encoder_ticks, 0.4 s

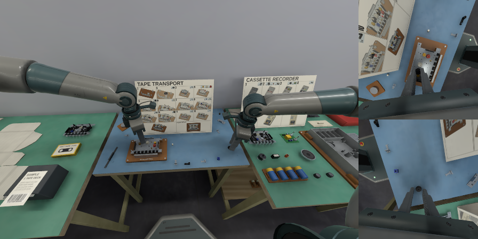R joints 104 59 -118 128 -94 73 1, 466 -306 30, 0 0 -100, 92 -38 0, 29. L joints 109 34 -119 120 -84 67 14, 508 154 67, 0 0 -100, -92 -40 0, 16. Torso joints 631. Base. Camera 137 -7 559, 71 -5 -70, -7 -100 0
3232,2718,704,3506,977,2878,2055,29,3294,2438,698,3419,1089,2813,2212,16,631,0,0,2048

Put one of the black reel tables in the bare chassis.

3232,2718,704,3506,977,2878,2055,29,3281,2436,693,3418,1074,2806,2217,0,631,0,0,2048
